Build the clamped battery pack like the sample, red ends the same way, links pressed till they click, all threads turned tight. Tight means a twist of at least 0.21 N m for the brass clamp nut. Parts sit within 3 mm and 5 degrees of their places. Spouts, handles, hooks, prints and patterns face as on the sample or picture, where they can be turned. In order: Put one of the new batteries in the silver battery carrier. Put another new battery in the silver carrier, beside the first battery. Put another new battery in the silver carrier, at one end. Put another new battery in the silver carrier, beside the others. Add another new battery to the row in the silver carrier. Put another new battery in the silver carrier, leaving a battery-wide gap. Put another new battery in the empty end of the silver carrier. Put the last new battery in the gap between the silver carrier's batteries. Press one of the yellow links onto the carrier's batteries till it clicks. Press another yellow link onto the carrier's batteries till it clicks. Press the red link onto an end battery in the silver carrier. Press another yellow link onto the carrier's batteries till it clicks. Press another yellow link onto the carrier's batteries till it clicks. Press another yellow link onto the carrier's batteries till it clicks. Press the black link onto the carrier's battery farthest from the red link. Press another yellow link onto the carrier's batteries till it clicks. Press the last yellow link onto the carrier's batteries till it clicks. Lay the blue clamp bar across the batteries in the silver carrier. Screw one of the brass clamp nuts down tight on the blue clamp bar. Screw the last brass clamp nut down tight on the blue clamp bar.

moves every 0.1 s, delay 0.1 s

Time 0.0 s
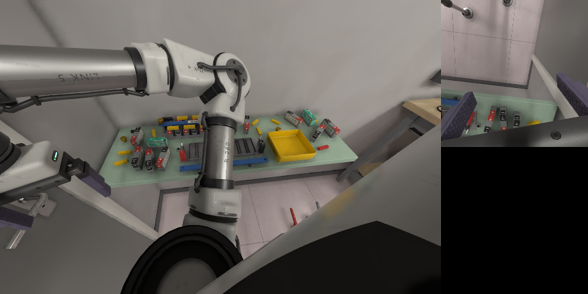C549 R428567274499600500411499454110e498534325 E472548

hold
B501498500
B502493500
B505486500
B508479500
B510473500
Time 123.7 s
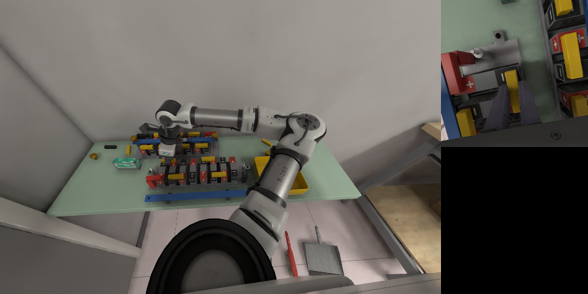C549 R443618339471596500495499600013e548564319 E494548

hold
R500511500
R500507500
R499503500
R499499500
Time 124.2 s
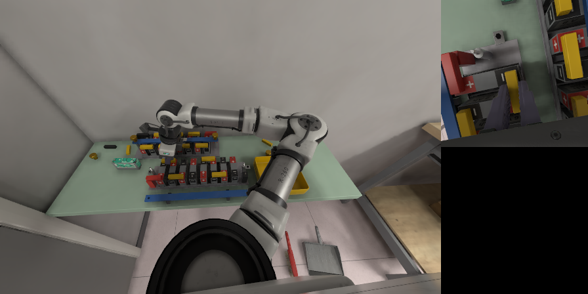C549 R444618338471596499495499600013e548564318 E494548

hold
hold
R500498500500500499510
hold
hold
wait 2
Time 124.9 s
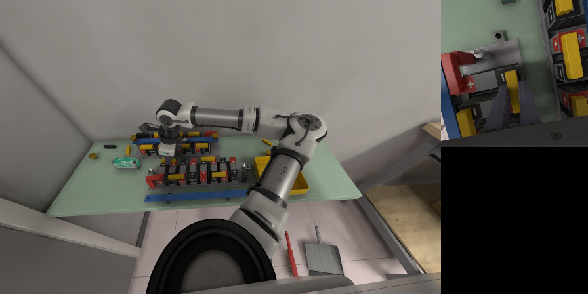C549 R444618338471596499495500600013e548564318 E494548

hold
R500501500
hold
hold
R500492500
R499483501
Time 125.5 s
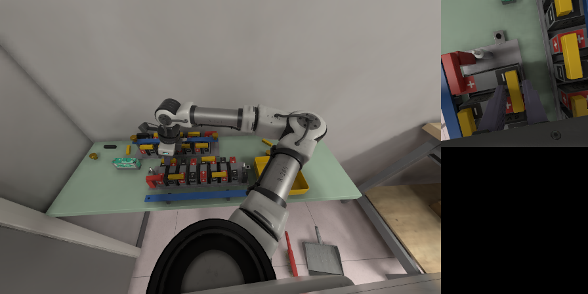C549 R444617338472596499495500600023e548563319 E494548

R494478504501500499500
R485479507501499497500
R471483514501496494500
R458489520502494492540
R450494523503494490540
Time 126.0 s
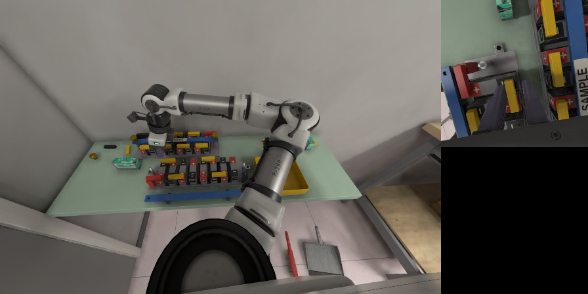C549 R437607341476597499493499600023e539556323 E494548

R448497523503494490540
R448499524503493490540
R449500524502493490536
R448502524502493490500
R449505524502494490500
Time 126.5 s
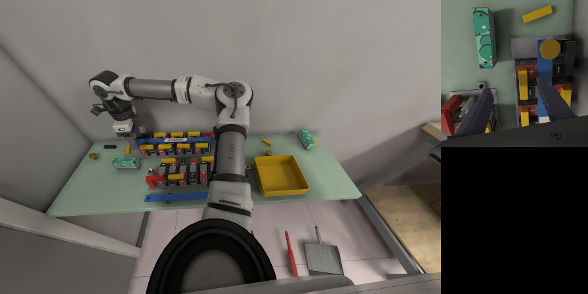C549 R410605354494600501480498598063e501551334 E494548

R455514521502494491500
R463525518502495493500
R475535512501497495500
R486538508501498497500
R494531504
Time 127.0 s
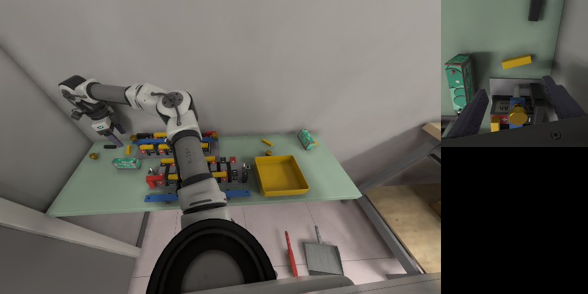C549 R388614364509600502471501596074e467557331 E494548

R498520501
R500510500
hold
hold
hold
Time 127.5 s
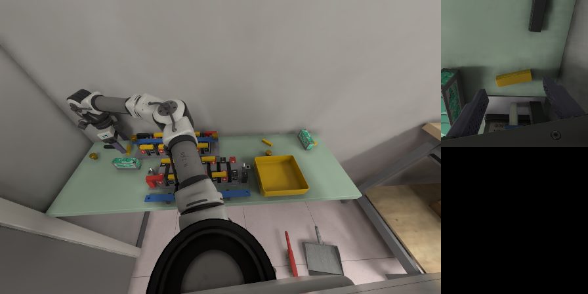C549 R386624365510599503470500595074e465562332 E494548

hold
R500509500
R500517500
R500520500
R500516500
R500509500
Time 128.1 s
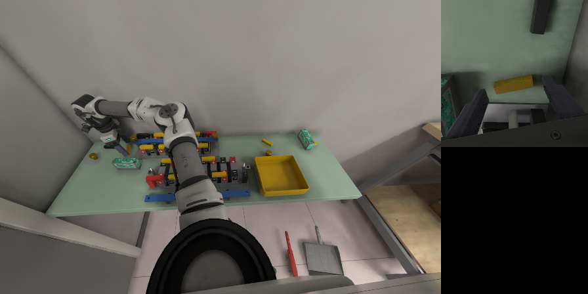C549 R386629365510599503470500595074e465565332 E494548

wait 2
R500500500500500500460
R500500500500500500460
R500500500500500500460
hold
R500500500500500500460
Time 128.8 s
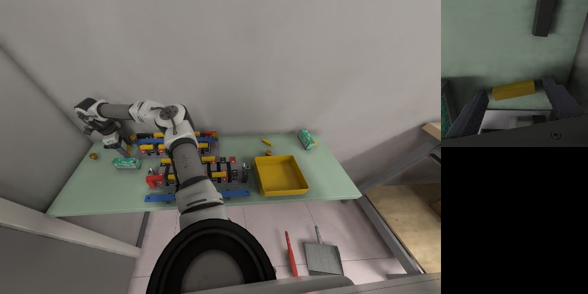C549 R386632365510599503470500595074e464566332 E494548

R500500500500500500460
R500500500500500500490
R500500500500500500490
R500500500500500500490
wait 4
R500491500
R500480500
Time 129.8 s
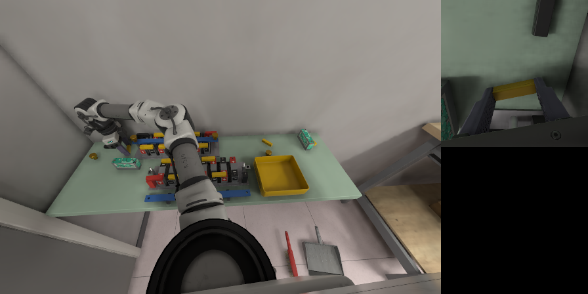C549 R386631365510599503470500595053e464566332 E494548

R503463499500499500500
R507450498500497500500
R516448495500493500500
R526456492499488500500
R536473489498483501500
